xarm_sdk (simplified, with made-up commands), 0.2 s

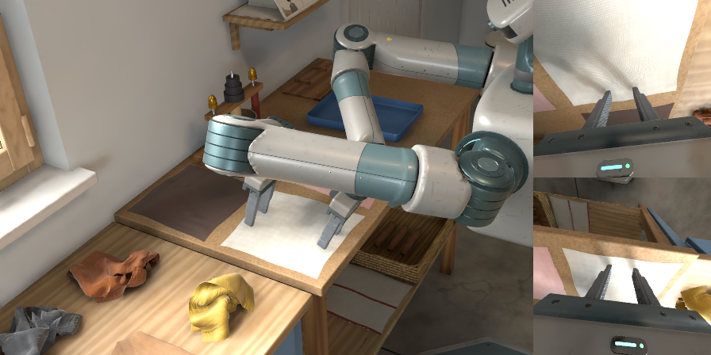R 422 144 18, 41 -1 -91, 1 100 0, 48. L 626 145 16, 31 0 -95, 0 100 0, 50. Base. Camera -175 1237 990, 48 -69 -54, -84 -53 -7
right.set_servo_cartesian([421.7, 144.1, 18.4, -179.8, 24.2, 179.5])
right.set_gripper_position(318)
left.set_servo_cartesian([625.8, 145.3, 16.1, 180.0, 17.8, 179.8])
left.set_gripper_position(332)
base.move(0.0, 0.0, 0.0)

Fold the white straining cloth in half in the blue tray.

right.set_servo_cartesian([421.9, 144.1, 14.6, -179.8, 24.2, 179.5])
left.set_servo_cartesian([625.9, 145.4, 13.1, 180.0, 17.8, 179.8])
base.move(0.0, 0.1, 0.0)
